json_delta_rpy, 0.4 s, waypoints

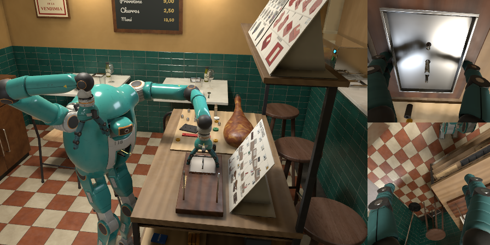R 301 -321 1194, 0 0 -100, 0 100 0, 126, tips 0 -75 146, 12 74 147, -12 74 147. L 550 149 926, 0 0 -100, -87 -49 0, 126, tips 0 74 146, 12 -78 145, -12 -78 145. Base. Camera 1212 -988 1767, -51 75 -42, 82 57 1

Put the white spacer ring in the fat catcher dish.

{"right": {"position": {"x": -0.2, "y": -0.1, "z": 0.2}}, "left": {"position": {"x": 0.0, "y": 0.1, "z": 1.8}, "thumb": {"thumb_x": 0.0, "thumb_y": 5.8, "thumb_z": -2.9}, "index": {"index_x": 0.0, "index_y": -0.2, "index_z": -0.7}, "middle": {"middle_x": 0.0, "middle_y": -0.2, "middle_z": -0.7}}, "base": {"forward": -0.1, "left": 0.2, "turn_left": 0.0}}
